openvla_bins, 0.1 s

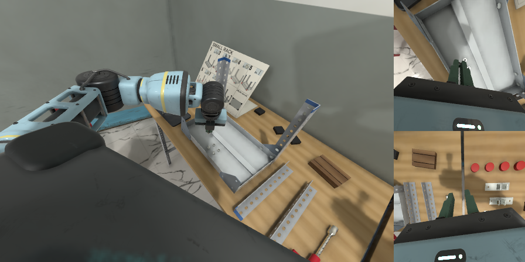R 533 205 272, 24 44 86, 72 51 -46, 26. L 53 -7 621, 3 45 89, 100 5 -6, 6. Base. Head 28 49. Camera 576, 0 -66 -75

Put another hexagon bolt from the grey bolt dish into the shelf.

128 128 128 128 128 128 60 135 143 125 128 134 134 1 128 128 128 128 128
